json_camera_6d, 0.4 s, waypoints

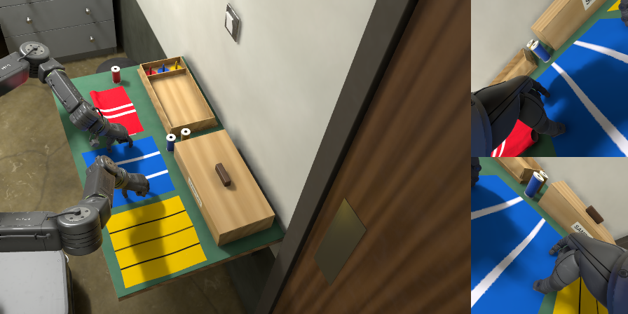R -321 115 1561, -11 62 78, 91 -25 33, 39, tips 13 4 105, 12 74 106, 5 36 62, -8 33 55, -17 33 50. L -401 -32 1671, -11 62 78, -91 25 -33, 39, tips 12 -5 105, 13 -75 105, 5 -37 63, -8 -34 55, -18 -33 50. Base. Camera 1335, 11 -62 -78
{"right": {"position": [-0.321, 0.115, 1.561], "rotation": [-0.400, -0.743, 0.536, 0.910, -0.253, 0.329], "gripper": 0.039, "thumb": [0.013, 0.004, 0.105], "index": [0.012, 0.074, 0.106], "middle": [0.005, 0.036, 0.062], "ring": [-0.008, 0.033, 0.055], "little": [-0.017, 0.033, 0.050]}, "left": {"position": [-0.401, -0.032, 1.671], "rotation": [0.401, 0.743, -0.536, -0.909, 0.251, -0.332], "gripper": 0.039, "thumb": [0.012, -0.005, 0.105], "index": [0.013, -0.075, 0.105], "middle": [0.005, -0.037, 0.063], "ring": [-0.008, -0.034, 0.055], "little": [-0.018, -0.033, 0.050]}, "base": [0.000, 0.000, 0.000]}

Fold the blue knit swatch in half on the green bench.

{"right": {"position": [-0.321, 0.117, 1.566], "rotation": [-0.400, -0.743, 0.536, 0.910, -0.252, 0.329], "gripper": 0.039, "thumb": [0.013, 0.004, 0.105], "index": [0.013, 0.074, 0.105], "middle": [0.005, 0.036, 0.062], "ring": [-0.008, 0.034, 0.055], "little": [-0.017, 0.033, 0.051]}, "left": {"position": [-0.402, -0.029, 1.674], "rotation": [0.401, 0.743, -0.535, -0.910, 0.253, -0.330], "gripper": 0.026, "thumb": [0.013, -0.016, 0.105], "index": [0.014, -0.063, 0.105], "middle": [0.005, -0.037, 0.060], "ring": [-0.008, -0.034, 0.053], "little": [-0.018, -0.033, 0.048]}, "base": [0.000, 0.000, 0.000]}
